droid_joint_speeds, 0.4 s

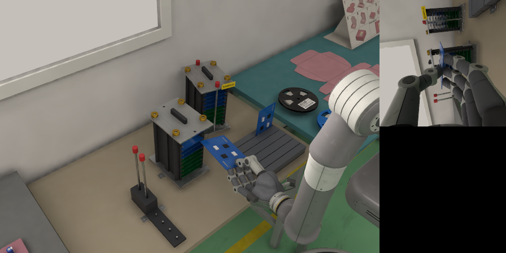R joints -73 49 -2 133 -127 96 -19, 438 283 970, 97 -17 -15, -12 17 -98, 0, tips 0 -11 175, 30 8 177, 0 8 177, -30 8 177. Torso joints 795. Base. Camera -55 920 1826, 57 -49 -66, -64 -77 1

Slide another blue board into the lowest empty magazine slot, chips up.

[-0.13, 0.23, -0.27, -0.04, -0.42, 0.02, -0.09, 1.00, 0.000, 0.000, 0.000, 0.000, 0.000, 0.000, 0.000, 0.000, 0.000, 0.000, 0.000, 0.000, 0.000, 0.000, 0.000, 0.000]
